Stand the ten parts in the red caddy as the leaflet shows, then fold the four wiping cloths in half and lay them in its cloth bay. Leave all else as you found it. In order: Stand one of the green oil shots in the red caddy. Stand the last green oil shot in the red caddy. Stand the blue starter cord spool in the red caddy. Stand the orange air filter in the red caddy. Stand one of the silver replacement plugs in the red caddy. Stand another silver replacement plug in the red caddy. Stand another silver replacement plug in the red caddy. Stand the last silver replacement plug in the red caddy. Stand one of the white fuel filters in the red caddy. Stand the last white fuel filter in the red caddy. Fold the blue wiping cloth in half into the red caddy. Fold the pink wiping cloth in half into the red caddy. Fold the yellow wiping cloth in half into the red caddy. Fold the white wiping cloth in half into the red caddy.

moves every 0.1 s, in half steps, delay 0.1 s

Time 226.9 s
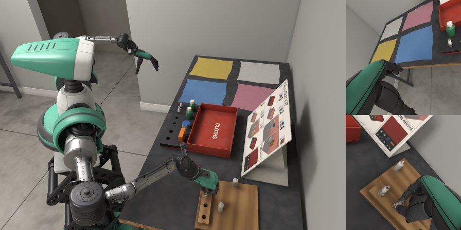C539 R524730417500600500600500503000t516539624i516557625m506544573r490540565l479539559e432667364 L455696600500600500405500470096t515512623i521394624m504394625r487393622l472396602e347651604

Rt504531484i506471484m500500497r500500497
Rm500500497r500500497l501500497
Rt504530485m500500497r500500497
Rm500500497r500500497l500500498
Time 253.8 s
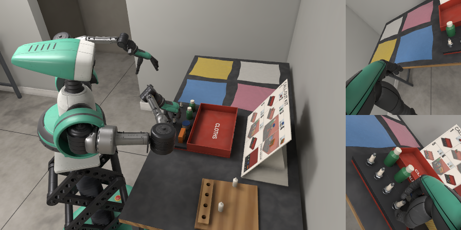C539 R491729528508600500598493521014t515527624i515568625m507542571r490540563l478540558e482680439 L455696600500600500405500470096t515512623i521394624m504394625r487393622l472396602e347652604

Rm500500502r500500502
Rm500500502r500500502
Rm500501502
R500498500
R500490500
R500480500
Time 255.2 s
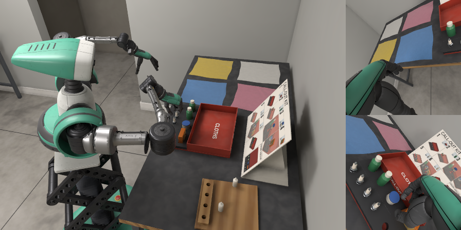C539 R495711515507600500598493520017t515525624i515569625m507543574r490540566l478539559e482672423 L455696600500600499405500470096t515512623i521394624m504394625r487393622l472396602e347651604

R530500401499502504500t500483500i500517500e476500398
R530498404499502504500t500482500i500518500e468500399
R529498403t500481500i500517500e460498401
R529498403500502503500t500482499i500517498e452496405
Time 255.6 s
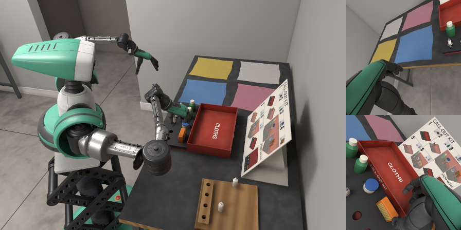C539 R502711491504600500598496518052t515502624i515593626m507543574r490540566l478539559e476672401 L455696600500600500405500470096t515512623i521394624m504394625r487393622l472396602e347651604

R530500401499502504500t500486499i500512498e445496408
R532496403499502504500
R530498404500502503500
R532500405500504503500
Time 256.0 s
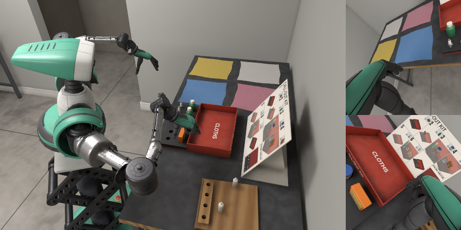C539 R508711473502600500599498517071t515488623i515606624m507543574r490540566l478539559e463671383 L455696600500600500405500470096t515512623i521394624m504394625r487393622l472396602e347651604

R533500404500504503500
R536500403499504502500
R535500405500506500500
R535502405500506500500
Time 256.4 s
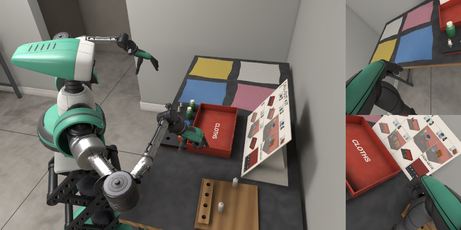C539 R515711453500600500599500514071t515488623i515605624m507543574r490540566l478539559e449670372 L455696600500600500405500470096t515512623i521394624m504394625r487393622l472396602e347651604

R537502406500506500500
R538502407500506500500
R538502407500506500500
R538502404500506500500
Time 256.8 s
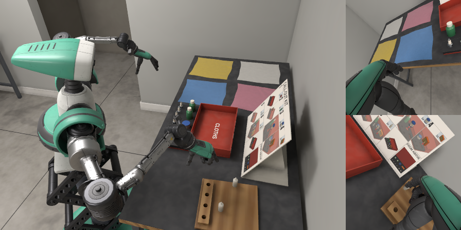C539 R522712433500600500600500510071t515488623i515605624m507543574r490540566l478539559e439668366 L455696600500600500405500470096t515512623i521394624m504394625r487393622l472396602e347651604

R538502404500506500500
R538504407500506500500
R538508412498506499500
R535516419500506497500
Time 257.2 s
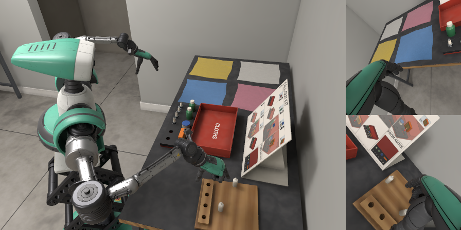C539 R531713410500600500600500505071t515488623i515605624m507543574r490540566l478539559e434667364 L455696600500600500405500470096t515512623i521394624m504394625r487393622l472396602e347651604

R527530441
R517540465500502500500
R509536487
R505524496
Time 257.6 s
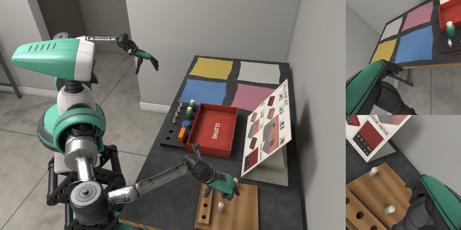C539 R536719401500600500600500503071t515488623i515605624m507543574r490540566l478539559e434667364 L455696600500600500405500470096t515512623i521394624m504394625r487393622l472396602e347651604

R501512498
hold
hold
hold
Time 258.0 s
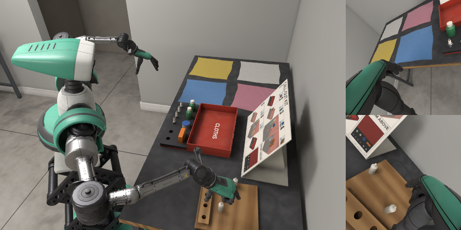C539 R536721401500600500600500503071t515488623i515605624m507543574r490540566l478539559e434668364 L455696600500600500405500470096t515512623i521394624m504394625r487393622l472396602e347651604

hold
Ri501500500m499500504
Ri504500500m498505523
Ri507501500m498529544
Ri507501500m501552544
Ri502500500m502552527
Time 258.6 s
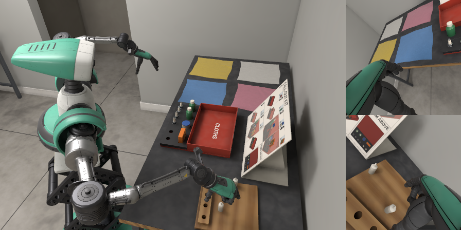C539 R536721401500600500600500503078t515488623i521606624m506556609r490540566l478539559e434668364 L455696600500600500405500470096t515512623i521394624m504394625r487393622l472396602e347651604

Ri502500500m501538507
Rm500518500
hold
hold
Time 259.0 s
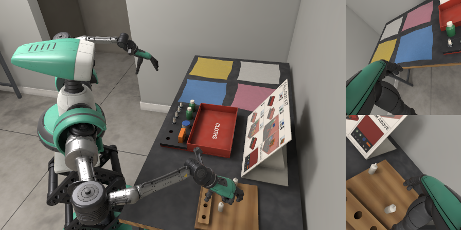C539 R536721401500600500600500503096t515488623i524606624m506605625r490540566l478539559e434668364 L455696600500600500405500470096t515512623i521394624m504394625r487393622l472396602e347651604

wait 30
Rt500507501i500495501m500497500
Rt500512501i500488501m500492500
R499500502t500516501i500484501m500487500
Rt500514500i500487500m500487500
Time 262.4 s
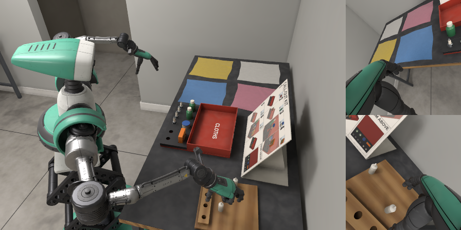C539 R536721401500600500600500503087t515497624i524597625m506601625r490540566l478539559e434668364 L455696600500600500405500470096t515512623i521394624m504394625r487393622l472396602e347651604

R500500500t500513500i500487500m500487500
Rt500513500i500487500m500488500
R500500500t500514500i500487500m500488500
Rt500512500i500488500m500488500
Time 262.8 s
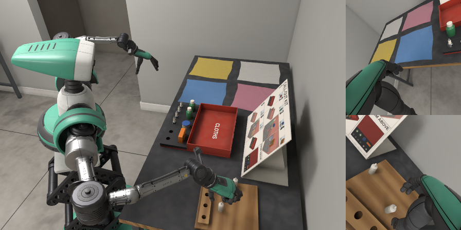C539 R536722401500600500600500503054t515513624i524580625m506584625r490540566l478539559e434668364 L455696600500600500405500470096t515512623i521394624m504394625r487393622l472396602e347651604

Rt500509500i500495500m500488500
Rt500501500i500495500m500494500
Rt500502500m500496500
Rt500501500i500498500m501500500
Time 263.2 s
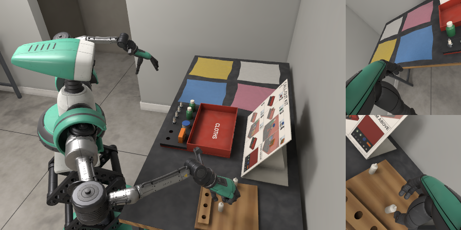C539 R536722401500600500600500503034t515522624i524570625m506572625r490540566l478539559e434668364 L455696600500600500405500470096t515512623i521394624m504394625r487393622l472396602e347651604

Rt500499500
Rt500501500m500499500
Rt500506499i500497500m500497500r500500499l501500499
R500502500t499500500i500501500m499500500r500500501l501500500
R498504499t500504500i500498500m500498500r499500500
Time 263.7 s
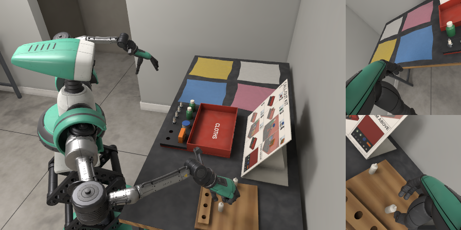C539 R536722401500600500600500503028t515526624i524568625m506570625r490540565l479539559e434668364 L455696600500600500405500470096t515512623i521394624m504394625r487393622l472396602e347651604

R498508499t500498500i500501500m500499500r500500501
R498508499t500499500m500499500
R497510500
R497510500
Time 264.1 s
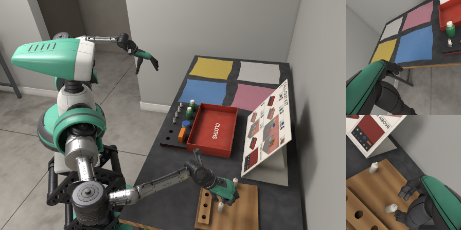C539 R536723401500600500600500503030t515525624i524569625m506569625r490540566l479539559e434668364 L455696600500600500405500470096t515512623i521394624m504394625r487393622l472396602e347651604

R497510500
R498510499
R498510499
R498510499
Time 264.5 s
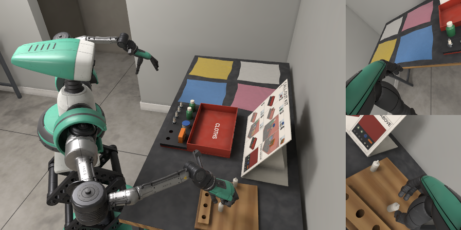C539 R535726401500600500600500503030t515524624i524569625m506570625r490540566l479539559e434668364 L455696600500600500405500470096t515512623i521394624m504394625r487393622l472396602e347651604

R499510502
R500510500
R500510500
R500510500
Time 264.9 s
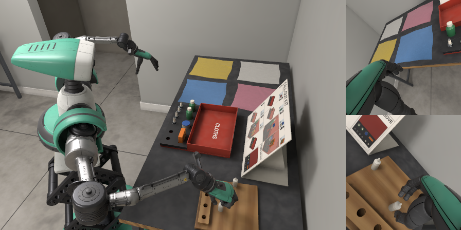C539 R535728401500600500600500503030t515524624i524569625m506570625r490540566l479539559e434668364 L455696600500600500405500470096t515512623i521394624m504394625r487393622l472396602e347651604

R500512500
R500512500
R500510500
R500508500
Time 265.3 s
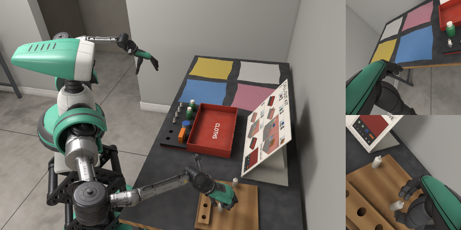C539 R535730401500600500600500503030t515524624i524569625m506570625r490540566l479539559e435668365 L455696600500600500405500470096t515512623i521394624m504394625r487393622l472396602e347651604

R500508500
R500506500
R500504500
R500502500
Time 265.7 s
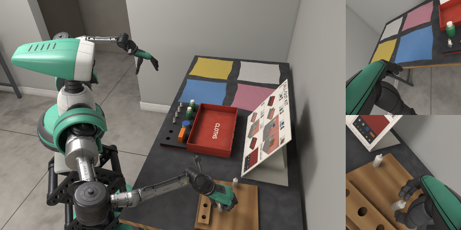C539 R535732401500600500600500503030t515524624i524569625m506570625r490540566l479539559e435668365 L455696600500600500405500470096t515512623i521394624m504394625r487393622l472396602e347651604

R500502500
Rt500501500i500499500m500499500
Rt500504500i500496500m500496500
hold
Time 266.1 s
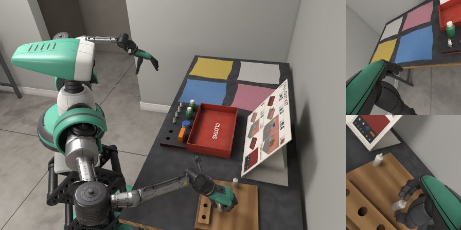C539 R535732401500600500600500503029t515525624i524569625m506569625r490540566l479539559e435668365 L455696600500600500405500470096t515512623i521394624m504394625r487393622l472396602e347651604

Rt500504500i500495500m500496500
Rt500503500i500495500m500496500
Rt500503500i500495500m500496500
Rt500503500i500495500m500496500
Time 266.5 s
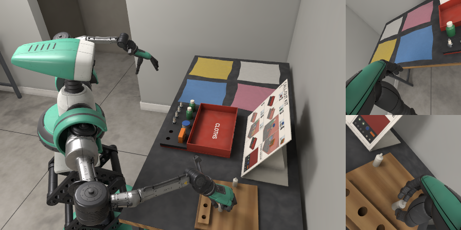C539 R535732401500600500600500503018t515530624i524562625m506563625r490540566l479539559e435668365 L455696600500600500405500470096t515512623i521394624m504394625r487393622l472396602e347651604

Rt500503500i500495500m500496500
Rt500499500i500499500m500496500
Rm500495500
Rm500495500
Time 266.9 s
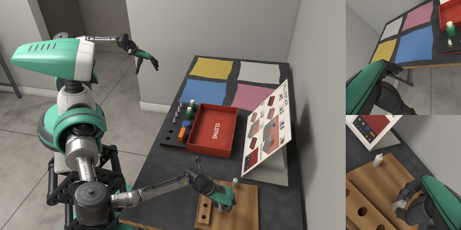C539 R535732401500600500600500503015t515530624i524560626m506559625r490540566l479539559e435668365 L455696600500600500405500470096t515512623i521394624m504394625r487393622l472396602e347651604

Rt500504499i499497499m500500499
Rt501510498i499495499m500500499r500501498l500500499
Rr500500497l500500497
Rt501509498m500497499
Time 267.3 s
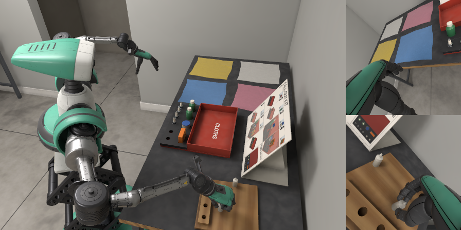C539 R535732401500600500600500503013t515531624i524559626m506559625r490540564l479539558e435668365 L455696600500600500405500470096t515512623i521394624m504394625r487393622l472396602e347651604

Ri499495498m500496498r500500497l501500497
Ri499494498r500500497l501501497
hold
Rr500500497l500500498
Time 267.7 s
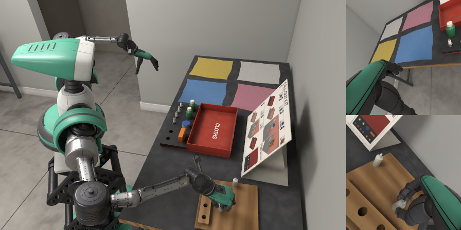C539 R535732401500600500600500503012t515531624i524559625m506558625r491540561l479540555e435668365 L455696600500600500405500470096t515512623i521394624m504394625r487393622l472396602e347651604

Rl500500498
Rr499501497l500500498
hold
R500492500
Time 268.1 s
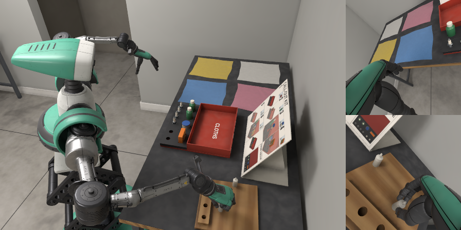C539 R535732401500600500600500503012t515531624i524559625m506558625r490541558l479540552e435668365 L455696600500600500405500470096t515512623i521394624m504394625r487393622l472396602e347651604

R500482500m500497499r500501499l500501499
R500464500
R499448502
R494430508r500501499l500501499
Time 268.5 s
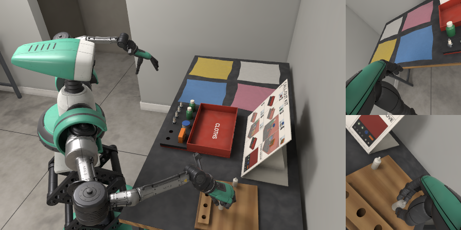C539 R535726401500600500600500503012t515531624i524559625m507558625r490541557l478541552e434668364 L455696600500600500405500470096t515512623i521394624m504394625r487393622l472396602e347651604

R490418518500498500500
R481436545500496500500
R466470576500494500500t501510497r500501499
R459492593499492502500t501511497i499494498m499496498
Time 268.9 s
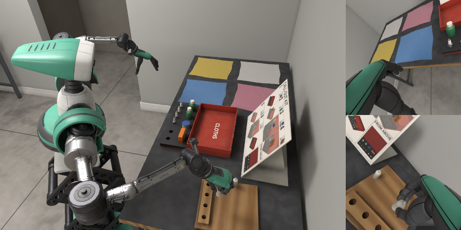C539 R531713411501600500600499506012t515531624i524559625m507558625r490542556l478542551e434667364 L455696600500600500405500470096t515512623i521394624m504394625r487393622l472396602e347651604

R457498597499490502500t501512497i499493498m499495498
R457498597500490500500
R458498595502492501500
R458496595502492501500
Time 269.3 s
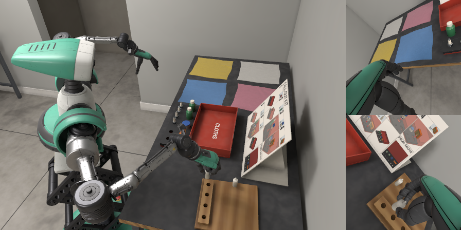C539 R522713431501600500599499512011t515532624i524559626m506558625r490543556l478542551e438668366 L455696600500600500405500470096t515512623i521394624m504394625r487393622l472396602e347651604

R457498597499492502500
R457498597499490502500
R458498595500490500500
R458498595502492501500e557510537
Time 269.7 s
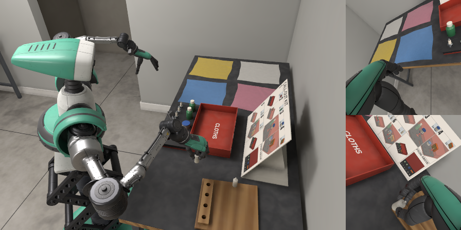C539 R513712451500600499598500519011t515532624i524559626m506558625r490543556l478542551e448672371 L455696600500600500405500470096t515512623i521394624m504394625r487393622l472396602e347651604

R457500597502492501500t501509497m500497498
R460498596500490500500t501510497m500496498
R460500596500490500500t501511497i498492497
R460498596500492500500
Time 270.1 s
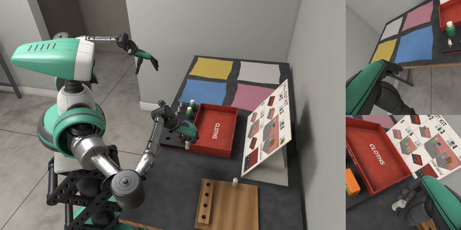C539 R504712472500600500597500525011t515532624i524558626m506558624r490543556l478542551e462675382 L455696600500600500405500470096t515512623i521394624m504394625r487393622l472396602e347651604

R457500597500492500500t501510497i498493497m500497499e563510578
R457500597500490500500t502509498i498494498
R460500596500490500500t502510497
R460500596500492500500t502509498
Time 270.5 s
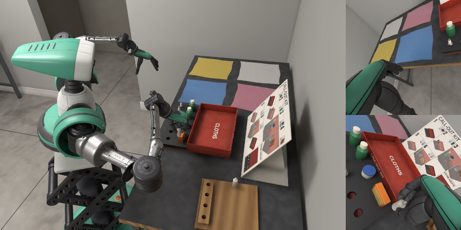C539 R495712493500600500595500531012t515531624i523559625m506558625r490543556l478542551e475677400 L455696600500600500405500470096t515512623i521394624m504394625r487393622l472396602e347651604

R458500595500492500500t501508498i499494498m500498499
R463516584500492500500e528506583
R470538567500492500500
R482554539t501509497i499493497m500497499
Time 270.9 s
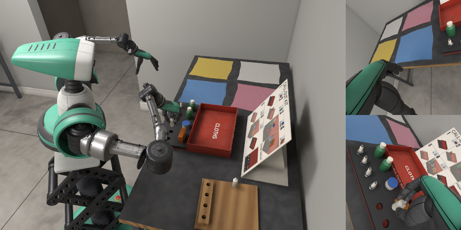C539 R488716510500600499593500537012t515531624i524559626m506558625r490543556l478542551e481679418 L455696600500600500405500470096t515512623i521394624m504394625r487393622l472396602e347651604

R494558513t501508498i499494498
R500548500m500498499
R500532497
R500514500
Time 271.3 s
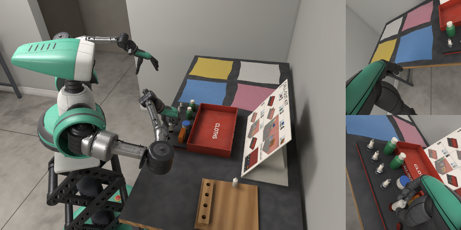C539 R487726512500600500593500537012t515531624i524559625m506558625r490543556l478542551e480684419 L455696600500600500405500470096t515512623i521394624m504394625r487393622l472396602e347651604

hold
R500500500
hold
hold
R498504499504500498500
